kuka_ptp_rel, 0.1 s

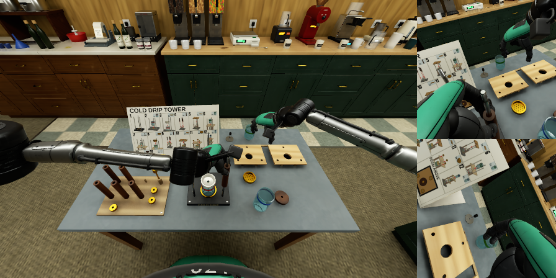R joints 59 55 -66 99 53 -53 7, 559 -229 943, 12 -21 -97, 83 56 -1, 70, tips 15 4 125, 24 89 126, 6 89 125, -10 40 66, -22 39 60. L joints 79 37 -100 128 27 -64 114, 378 -55 973, -1 -46 -89, -100 3 -1, 14, tips 15 -31 125, 24 -60 126, 6 -60 125, -10 -42 59, -21 -41 53. Torso joints 331. Base. Head 0 43. Camera 103 0 1389, 70 0 -72, 0 -100 0

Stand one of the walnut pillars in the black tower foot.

R: PTP_REL {A1 0.05, A2 0.00, A3 0.02, A4 0.04, A5 0.01, A6 -0.07, A7 0.02}
R: GRIP(70.5)
L: PTP_REL {A1 -1.89, A2 -0.48, A3 -1.47, A4 -1.91, A5 -3.11, A6 1.52, A7 0.98}
L: GRIP(0.5)
